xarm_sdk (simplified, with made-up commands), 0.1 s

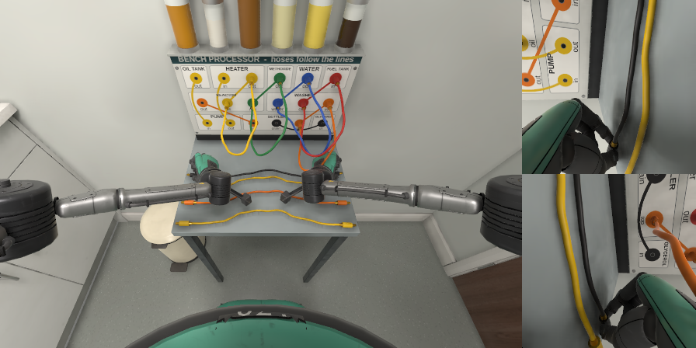R 521 -232 11, 17 -69 -70, 98 14 11, 0, tips 12 38 124, 15 60 127, 7 44 66, -10 40 58, -21 40 53. L 513 206 11, 17 69 -70, -99 14 -10, 0, tips 12 -38 123, 15 -60 126, 7 -44 67, -9 -40 59, -21 -40 53. Base. Head 0 50. Camera 101 0 577, 60 0 -80, 0 -100 0
right.set_servo_cartesian([520.8, -231.8, 11.5, 171.3, 45.0, 91.7])
right.set_gripper_position(0)
right.move_thumb(11.9, 38.0, 124.0)
right.move_index(15.3, 60.0, 126.7)
right.move_middle(6.6, 43.9, 65.6)
right.move_ring(-9.7, 40.4, 58.2)
right.move_little(-21.3, 40.0, 53.0)
left.set_servo_cartesian([513.4, 205.7, 11.5, -172.0, 44.9, -92.4])
left.set_gripper_position(0)
left.move_thumb(12.0, -37.7, 123.5)
left.move_index(15.5, -59.9, 126.0)
left.move_middle(6.7, -43.8, 67.2)
left.move_ring(-9.5, -40.1, 58.9)
left.move_little(-21.2, -39.8, 53.5)
base.move(0.0, 0.0, 0.0)
head.move(0.1, 50.0)

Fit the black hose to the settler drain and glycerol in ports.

right.set_servo_cartesian([518.6, -232.8, 10.1, 172.6, 44.9, 92.6])
right.move_thumb(16.9, 58.5, 115.5)
right.move_index(20.3, 33.5, 115.2)
right.move_middle(6.6, 43.9, 63.9)
right.move_ring(-9.7, 41.3, 57.1)
right.move_little(-21.2, 40.9, 51.3)
left.set_servo_cartesian([511.4, 206.7, 10.6, -173.2, 44.8, -93.2])
left.move_thumb(16.5, -56.7, 116.5)
left.move_index(20.0, -36.4, 116.0)
left.move_middle(6.7, -43.7, 64.8)
left.move_ring(-9.5, -40.6, 57.8)
left.move_little(-21.1, -40.7, 52.0)
